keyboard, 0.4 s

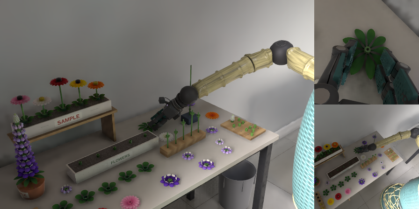R -26 832 1463, -69 71 17, 24 0 97, 43. Camera 863, -1 45 89, 100 2 0

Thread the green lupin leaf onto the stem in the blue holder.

> r6 x1
